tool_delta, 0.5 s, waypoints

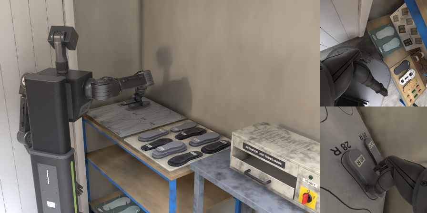R -139 934 2484, 27 94 20, -59 0 81, 27, tips 12 12 104, 13 65 105, 6 38 53, -8 36 47, -18 35 43. L -482 1334 2039, 82 48 -31, 20 -75 -63, 81, tips 13 10 103, 18 -89 104, 3 -90 105, -10 -90 102, -24 -88 86. Base. Camera 1804, 0 36 93, 100 0 0

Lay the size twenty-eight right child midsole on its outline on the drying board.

R503500507500500500505t500497500i500502500m500500500r500500500l500500500 L500500500500500500500t500500500r500500500l500500500 B500500500
